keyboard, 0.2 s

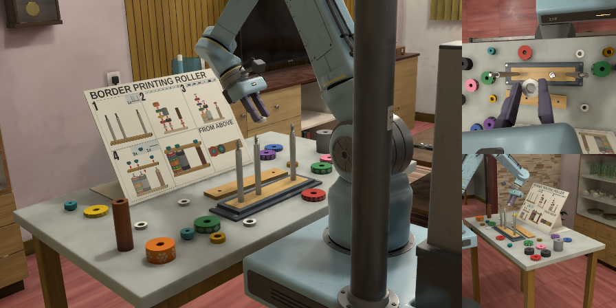R 45 283 1207, 46 82 -35, -60 -1 -80, 28. Base. Camera 489, -2 30 96, 100 5 0

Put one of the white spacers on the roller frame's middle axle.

> a5 f2 s17 x5
